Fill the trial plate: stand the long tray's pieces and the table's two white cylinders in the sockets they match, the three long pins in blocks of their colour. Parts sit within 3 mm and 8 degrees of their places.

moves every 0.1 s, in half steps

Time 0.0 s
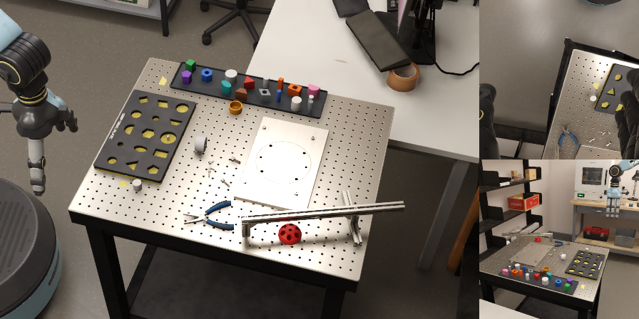C550 R397806515500600500508500600152t500408676i530590678m500590678r470590678e308680562

hold
B504500504
B513500516
B526501532
R507502503 B538502547
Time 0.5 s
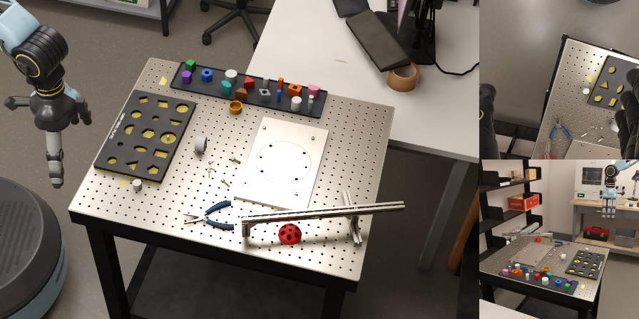C550 R405806520500600500504500600152t500408676i530590678m500590678r470590678e315680564

R505502505 B548502558
R503500504 B555503565
B559504570
B558504571
B554503564
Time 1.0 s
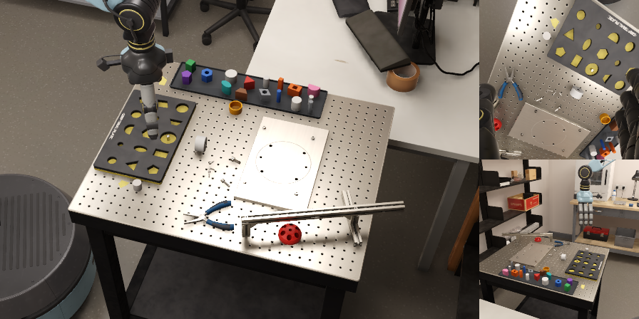C550 R452807560500600500479500598152t500408676i530590678m500590678r470590678e349680577

B547502555
B537502543
B524501529
R495498497
R494498493
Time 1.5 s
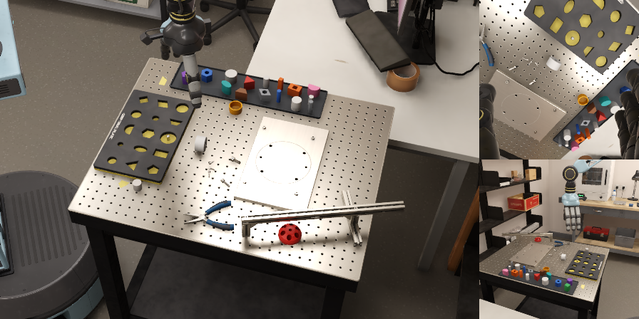C550 R468807579500600499469500595152t500408676i530590678m500590678r470590678e368680589

hold
hold
hold
hold
hold
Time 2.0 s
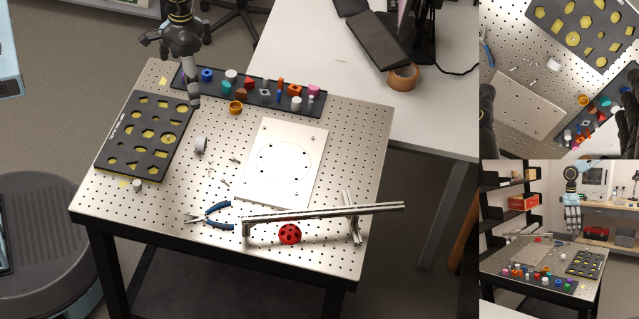C550 R468806579500600500469500595152t500408676i530590678m500590678r470590678e368680588

hold
Ri500501500r500501500
Ri500507497r500507497
Ri500517491r500517491
Ri500522487r500522487
Ri500517490r500517490
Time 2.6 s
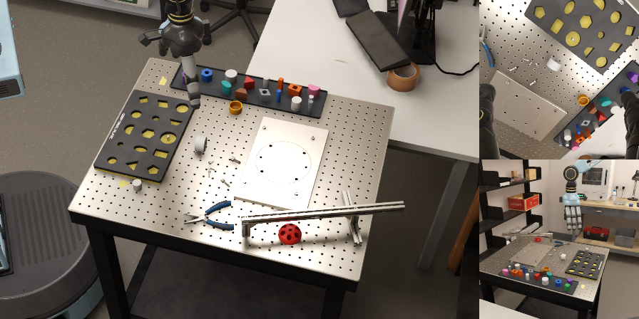C550 R468806579500600500469500595152t500407676i530605671m500590678r470605671e368680588

Ri500516489r500516489
Ri500511492r500511492
Ri500510492r500510492
hold
R502500500t500502500m500498500
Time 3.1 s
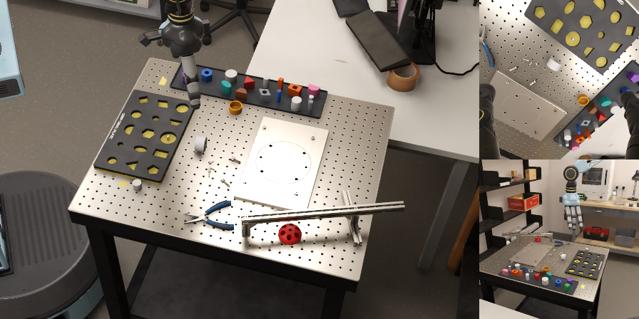C550 R468806579500600500469500595152t500407676i530624658m500590678r470624658e368680588

R506500499499502504500t500506500m500495500
R512500498499502506500t500508500m500492500
R522500497498504511500t500510500m500490500
R526502497499506515500t500510499m500490499
R524508497499506516500t500509499m500490499
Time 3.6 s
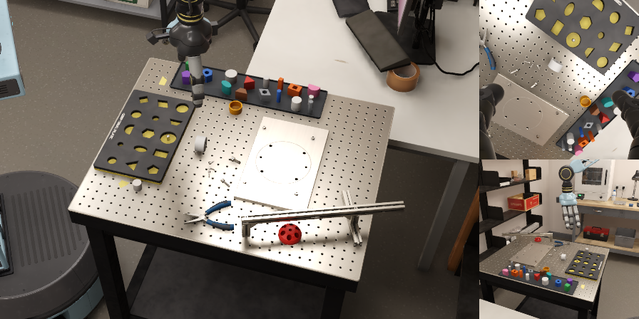C550 R471806579493600499472499596135t500419676i530625657m500577678r470625657e374683586

R518514496499506516500t500507500m500490500
R510520498499506515500t500506500m500490500
R504526501497506515500t500507500m500489500
R502528502499506516500t500507500m500489500
R502528502499506516500t500508500m500489500
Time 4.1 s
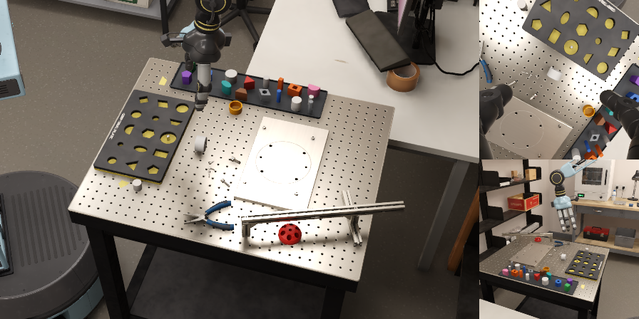C550 R474812578479598499477496597108t500430676i530625657m500561678r470625657e386690583

R502528500499508516500t500508499m500489500
R502528500499506515500t500509500m500489500
R502528500499506516500t500509500m500488500
R500530500499506516500t500509500m500488500
R502530500501506516500t500509500m500489500
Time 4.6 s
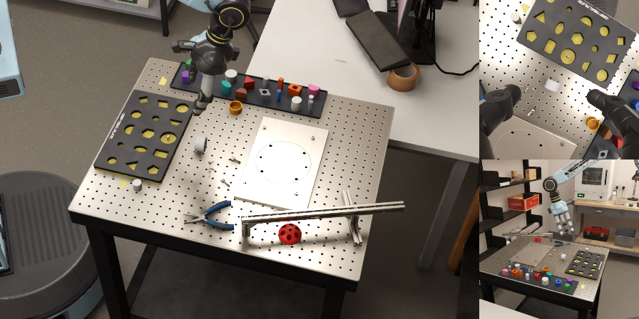C550 R474819578466594501484493598079t500441676i530625657m500544678r470625657e396698581

R502530502501506514500t500509500m500495500
R500528500501506516500t500509500m500496500
R502528500501506516500t500510500
R502530500501506516500t500511500
R502530500501506516500t500502499i500499500m500496499r500499500
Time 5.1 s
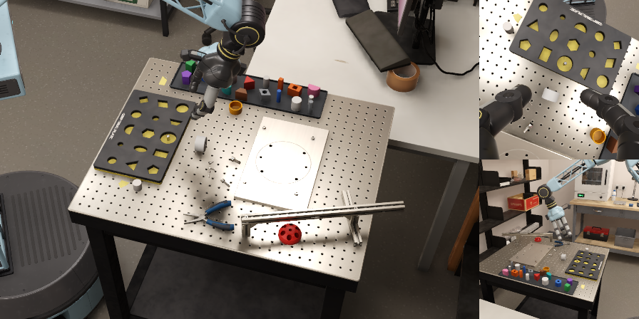C550 R474826578453588504490490599059t500455676i530625657m500537678r470625657e406707578

R500530500501506516500t500508499i500495504m500485497r500495504
R502530500501506516500t500502500i500501500m500501500r500501500
R502530498501506514500t500505500m500504501
R500528500501506516500
R500528500501508516500
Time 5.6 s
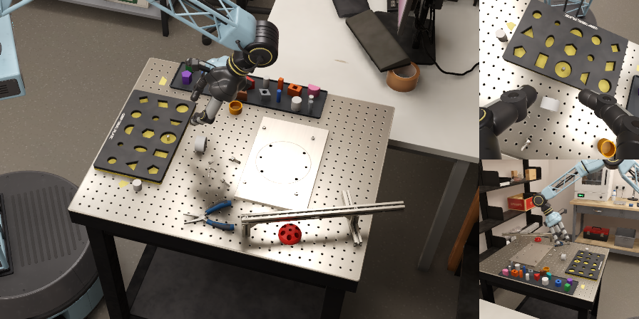C550 R474833578442581508497488599052t500460676i530625657m500535678r470625657e415717576

R502530500501508516500
R502530500503506516500m500501500
R500530500503506516500
R500530500503506516500
R502530500503506514500
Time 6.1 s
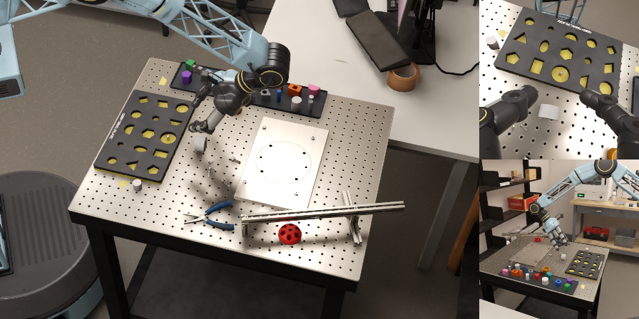C550 R474840578432572513505486599052t500461676i530625657m500536678r470625657e423729574

R502530500503506514500
R500530500503506516500
R500530498503506516500
R502530498503506516500
R506524499503506516500
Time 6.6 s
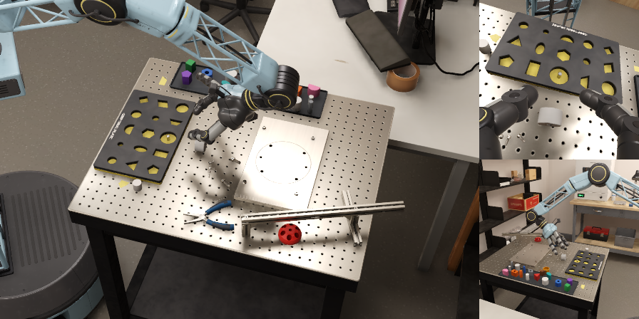C550 R475848578424562519512484598052t500461676i530625657m500536678r470625657e430741572

R512518498503506516500
R520512496503506516500
R523510495505506515500
R522512495505506513500
R516516497504504511500
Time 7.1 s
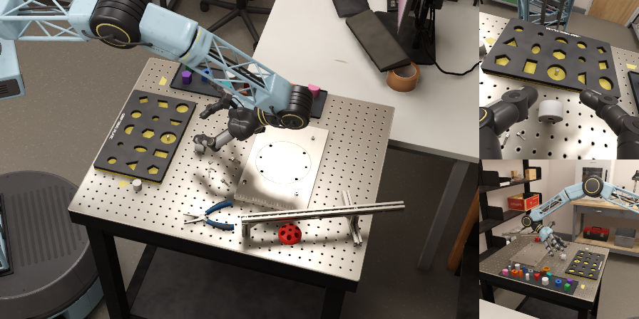C550 R479851577418551526519483597052t500461676i530625657m500536678r470625657e436757571

R508522498
R502526502
R498524502
R500516500
hold
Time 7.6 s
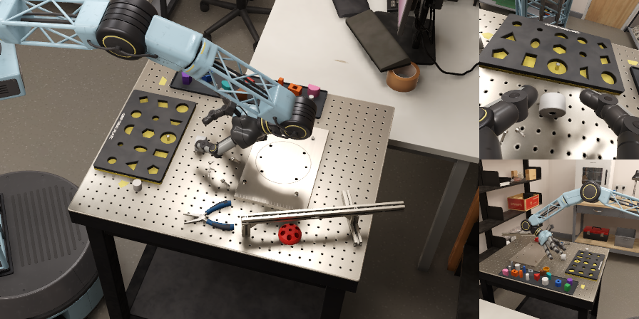C550 R480856577417549527520482596052t500461676i530625657m500536678r470625657e438764571

hold
R498500500
hold
hold
R500504500500502500500
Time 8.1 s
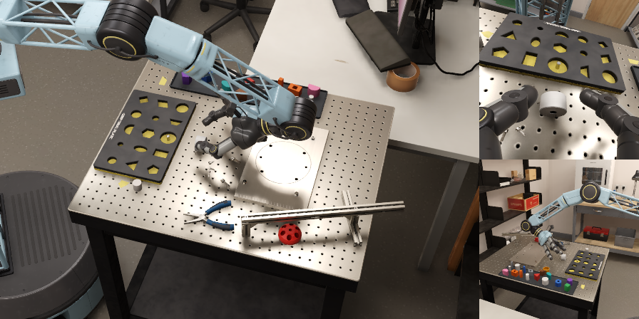C550 R480857577417549527520482596052t500461676i530625657m500536678r470625657e438764571

R500512500
R498522500
R498530500
R500532500498500500500
R500532500
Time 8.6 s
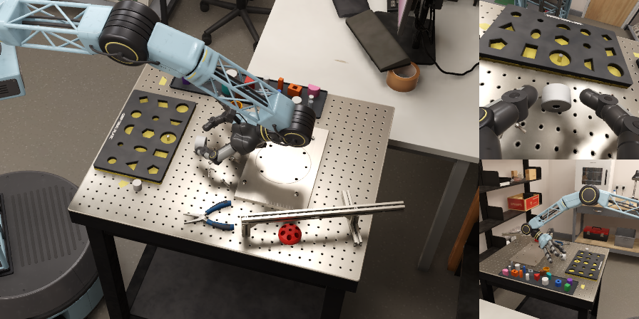C550 R480863577417549527521483596052t500461676i530625657m500536678r470625657e439768571

R500528502
R500522500
R500512500
hold
hold
hold
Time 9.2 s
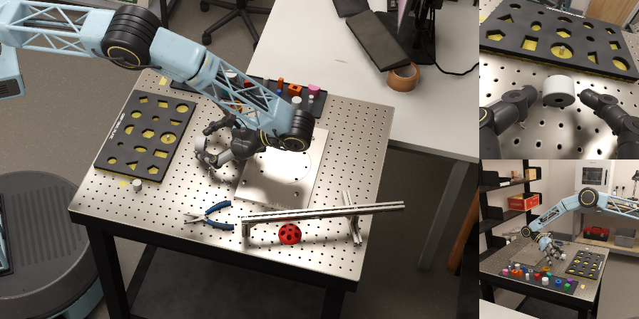C550 R480867577417549527521483596052t500461676i530625657m500536678r470625657e440772571

Rt500503500m500496500
Rt500505500m500495500
hold
Rt500505500m500495500
Rt500505500m500495500
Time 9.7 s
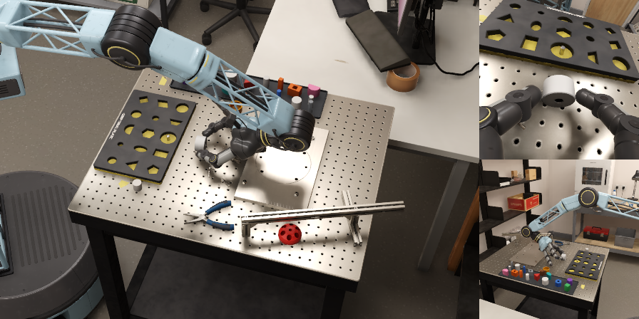C550 R480867577417549527521483596042t500466676i530625657m500531678r470625657e440772571

hold
Rt500501500m500499500
Rt500503499i500497503m500494498r500497503
Rt500506498i500493506m500489497r500493506
Rt500507498i500493506m500488496r500493506
Rt500508498i500492506m500488497r500492506
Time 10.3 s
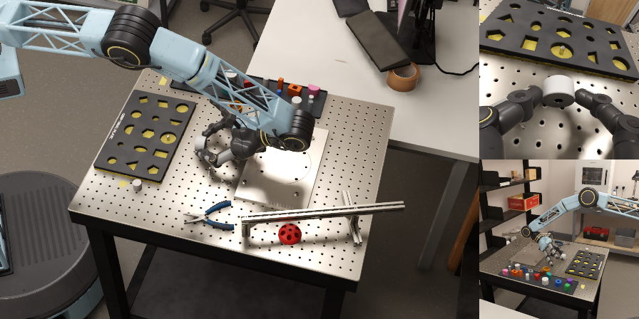C550 R480867577417549527521483596037t500468676i530619662m500529678r470619662e440772571

Ri500492506r500492506
Ri500492506r500492506
Ri500492505r500492505
Ri500492505r500492505
R500496500i500492505r500492505
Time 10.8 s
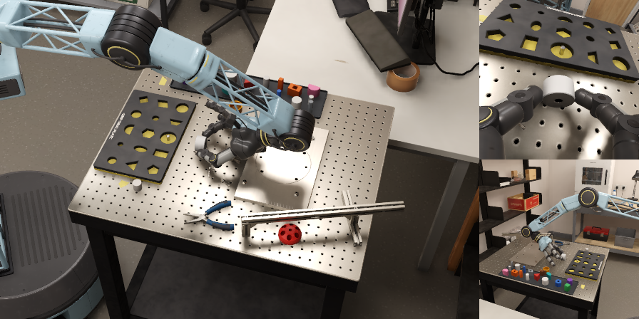C550 R480867577417549527521483596037t500468676i530606671m500528678r470606671e440772571

R500484500i500492505r500492505
R500468500
R500448500
R498436500500502498500
R490446500497512484500e460414465
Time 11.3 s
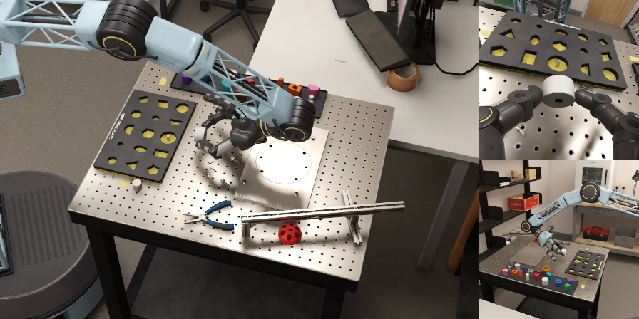C550 R480856577418550528522483596037t500468676i530600675m500528678r470600675e438764571

R482464502491524469500e432388430
R474476501486530460500e409374415
R469482507483534457500e394372416
R466484511480536455500e382374423
R461486508478536454500e373382431
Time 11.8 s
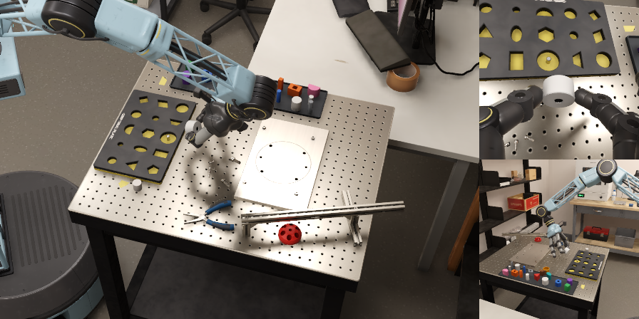C550 R473852579449578536541486590037t500468676i530600675m500528678r470599675e417735553

R461490510474536452500e370390444
R460494513470538453500e371394462
R458494515468540454500e378398485
R458496515467538458500e397404514
R461496516466536462500e421412543
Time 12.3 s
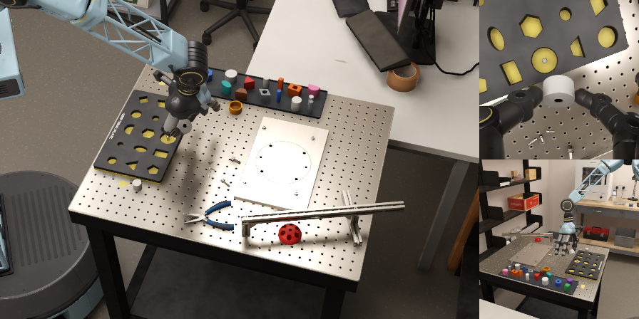C550 R464852581492598520564490576037t500468676i530599675m500528678r470599675e388709547

R467498517467532468500e446420564
R472498514470526474500e467434574
R476500511473522479500e485444583
R478500511474522481500e495450591
R478500511474520483500e502458596
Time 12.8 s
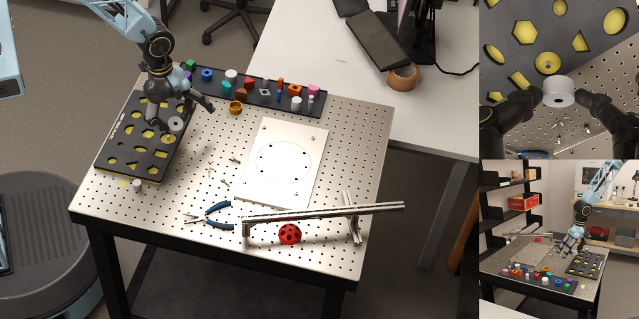C550 R458852584514599494578493562037t500468676i530599675m500528678r470599675e380693566

R480502510475518487500e509468592
R483504508477518488500e515478583
R485504507477518488500e517486572
R484504510475518489500e521494559
R484508510471518490500e532504555
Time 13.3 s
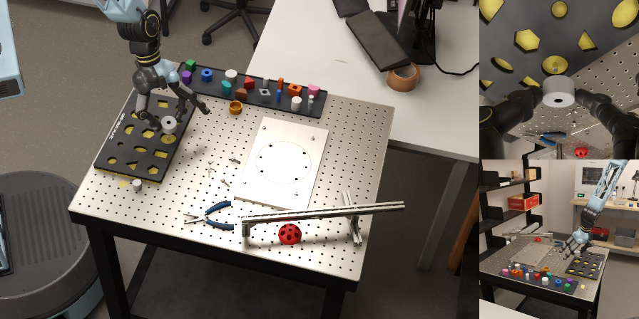C550 R454853586521594473586495550037t500468676i530599675m500528678r470599675e383688585

R488514509469520490500
R489518506471520490500
R495520503
R498522500491504498500
R500520498
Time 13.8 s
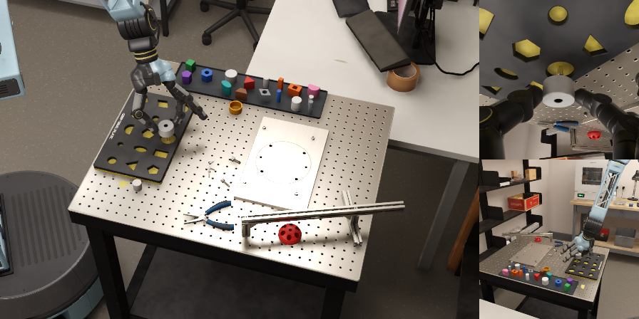C550 R452858586523587456591497541037t500468676i530599675m500528678r470599675e393692593

R500514500
hold
hold
R500500500
hold
hold
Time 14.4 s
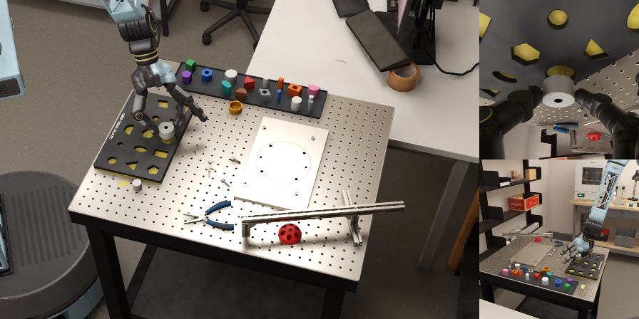C550 R452859587523587456591497541037t500468676i530599675m500528678r470599675e395693593

R502504500
R504512501
R504516501
R502514502
R502514500
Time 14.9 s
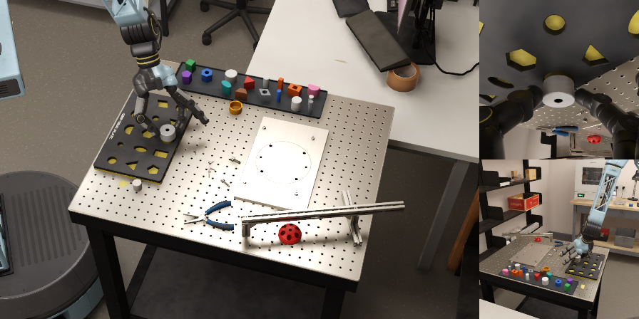C550 R453862587523587456591497541037t500468676i530599675m500528678r470599675e398695593

R500520500
R500518500
hold
hold
R500504500t500505499m500492498
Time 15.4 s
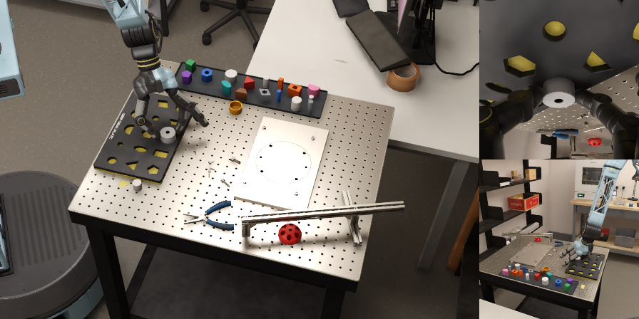C550 R453864587522587456591498541037t500469675i530599675m500529678r470599675e400697592

Rt500501500m500498500
R500504500502500498500t500499500m500501500
hold
Rt500498500m500500499
hold
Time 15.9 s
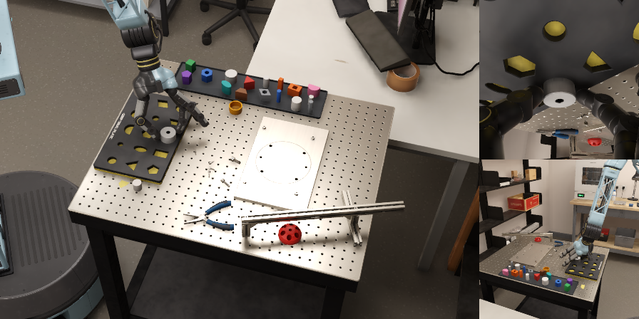C550 R453864587523587456591497541040t500468675i530599675m500531678r470599675e400697592

Rt500494501m500503500
Rt500492501i500510494m500505500r500510494
Rt500490501i500515491m500505500r500515491
Rt500490501i500519487m500503500r500515490
R498500498t500490502i500515489r500512491
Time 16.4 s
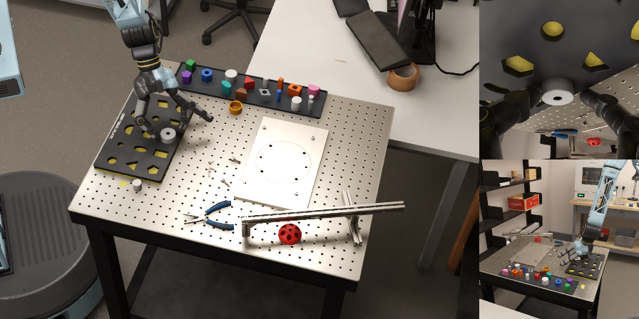C550 R453864587523587456591497542048t500465674i530616664m500536678r470614666e400697592

R498488498t500489502i500509492
R498470498t500490502i500505496
R500446500t500498500i500504496r500506495
R507434503502504500500t500503500m500498500r500509492e443462500
R528432508507518503500t500508499m500495500e456476485
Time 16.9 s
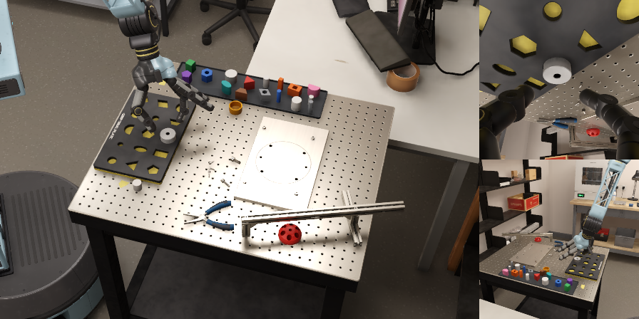C550 R453853587522587456592496540055t500458676i530624657m500536678r470618663e392691594

R557444517511532504500t500511500e487496478
R585468527515540505500t500505500m500495500e528522478
R601488534517544505500t500505500e558544476
R610500536517546505500t500502500e572558475
R612500536516546501500t500505499i500497503m500494499r500503497e573562479
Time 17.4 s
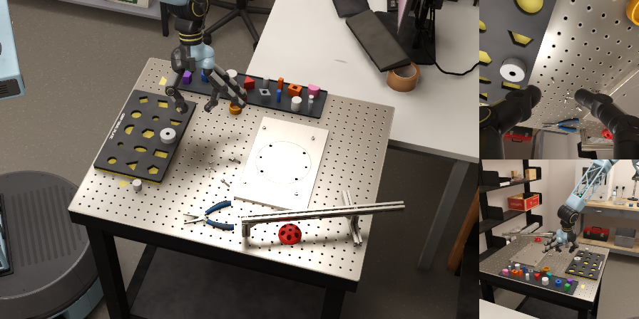C550 R476847594504593464600497503040t500466676i530624657m500530678r470620661e398697588

R610500536516546499500t500502500i500501500m500499500r500505496e570562483
R609500534518544496500t500502500i500500501m500498500e565562488
R609502534517544494500i500501499m500502500r500504497e562564493
R609500534517544494500m500502500r500504496e561564497
R608500537517546492500i500501499r500502498e558564502
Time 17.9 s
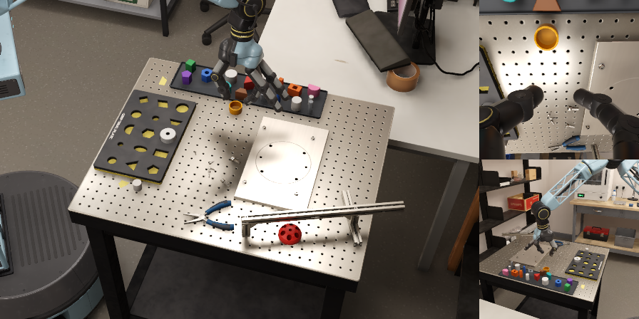C550 R503847604494597478593498463037t500468676i530625657m500529678r470623658e415714585

R607500535514546491500e555564507
R607502535514544489500
R607500535514544487500
R607500535514544487500
R603502534511544485500e543562522
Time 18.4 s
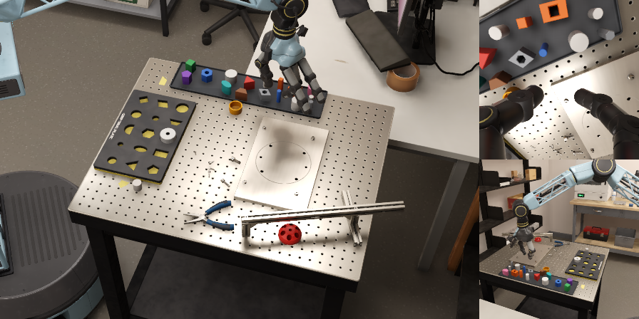C550 R530847613496600493571497430038t500468676i530625657m500529678r470624657e429730589

R588512531509538486500
R566522521508530488500
R535526513504516491500
R513526503
R500520500
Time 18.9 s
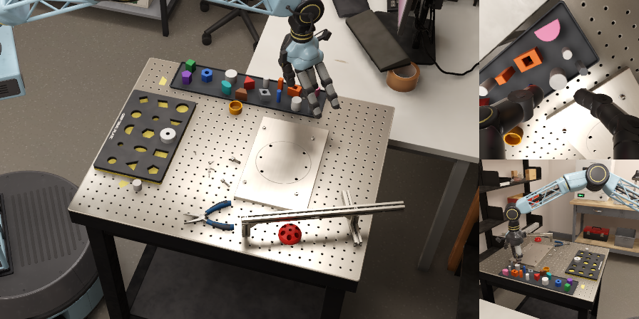C550 R542853617501600497557497418038t500468676i530625657m500529678r470624657e436741593

R498512498500500498500
R500506500
hold
hold
R500512502
R500526502
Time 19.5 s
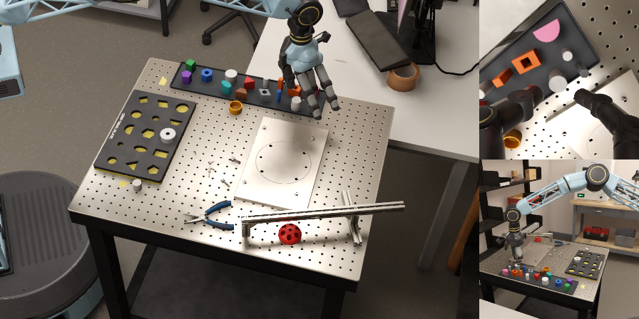C550 R542854617502600497557496418038t500468676i530625657m500529678r470624657e436742593

R500540502
R500540502
R500532500
R500524500t500502500m500499500
R500514498t500505500m500496500
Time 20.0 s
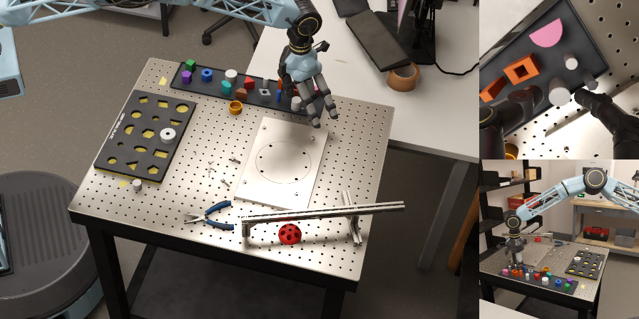C550 R542863617502600497557496418037t500469676i530625657m500529678r470624657e438746594

R500506500
Rt500505500m500496500
R500500500t500505500m500496500
Rt500505500m500496500
Rt500505500m500496500
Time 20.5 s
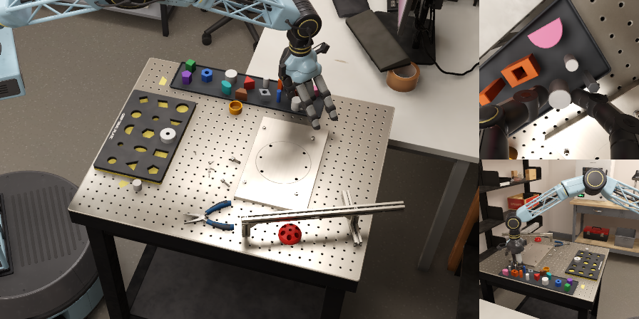C550 R542864617502600497557496418025t500476676i530625657m500524678r470624657e438747594

Rt500502499i500499501m500497499
Rt500504498i500495504m500493497r500495504
Rt500506497i500493506m500488496r500493506
R500492500i500492506r500493506
R500476500t500507498i500492506r500492506
R500454500i500492506r500492506e491480494
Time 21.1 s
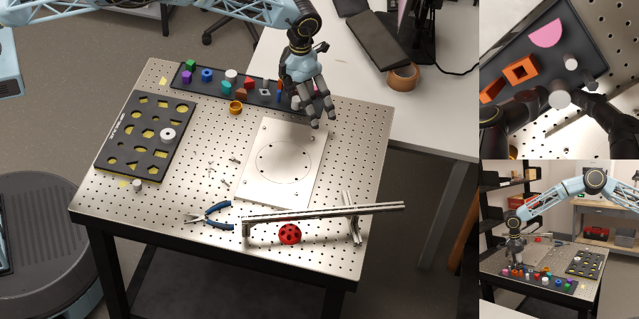C550 R542862617502600497557496418023t500476675i530616664m500523677r470616664e438746594

R498432500i500492505r500492506e486472493
R481432498500498500500i500492505r500492505
R453450498500496500500i500492505r500492505
R421474492i500492505r500493504
R401488488500496502500i500492505r500493504
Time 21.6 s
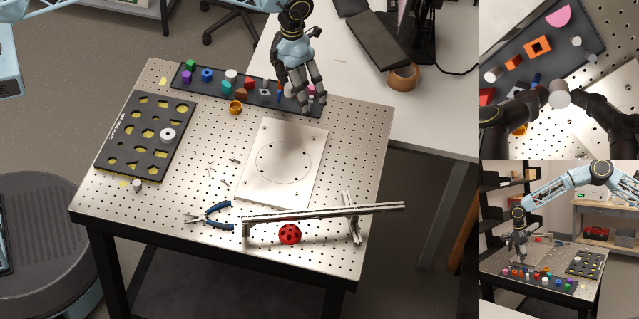C550 R534850616503600497558496419023t500476675i530604672m500523677r470604672e430732590

R392496490500496502500i500493504e441420472
R388498491500496502500e439426474
R388500491500496502500r500497501e438430478
R387500489500494502500e439434484
R387498489500494502500i500499500r500498501e440438486
